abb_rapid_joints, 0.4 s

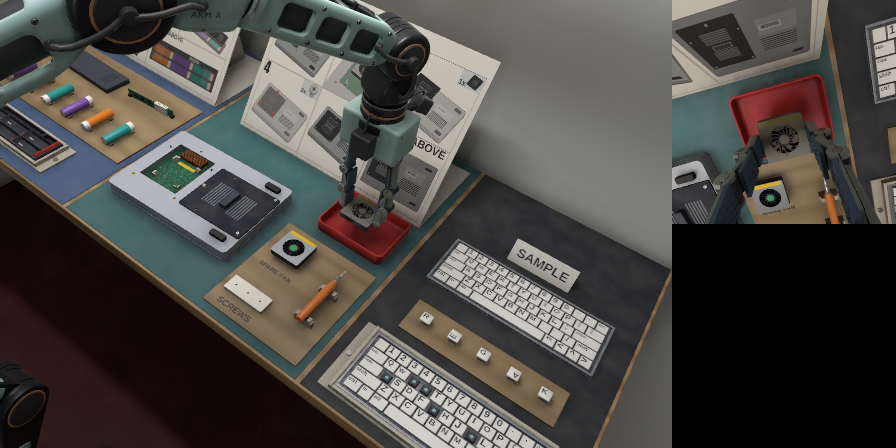R joints 28 62 5 56 -5 64 -23, 622 -283 76, -1 1 -100, 0 -100 -1, 53. Torso joints 370. Base. Camera 21 -596 739, 59 35 -73, 59 -80 9
MoveAbsJ [27.8,61.6,4.9,55.6,-4.8,63.8,-23.2], vmax, fine, tool0;
g_MoveTo 53.1;
Set_torso [370.4];
Set_base [0.0,0.0,0.0];

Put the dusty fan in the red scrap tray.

MoveAbsJ [27.8,61.7,4.8,56.3,-5.0,62.6,-23.1], vmax, fine, tool0;
g_MoveTo 47.3;
Set_base [-0.2,0.1,0.0];
